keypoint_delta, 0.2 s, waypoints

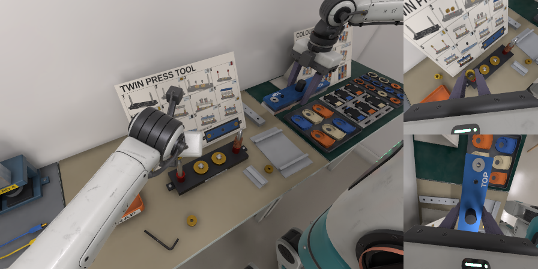R 333 420 547, 0 100 0, 52 0 -86, 58. L -55 433 316, 1 86 52, 100 0 -2, 25. Base. Camera 605, 2 76 65, 100 -2 0

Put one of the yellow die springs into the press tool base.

R500493499505500491494500509 L500503499474500501524500499 B500500500
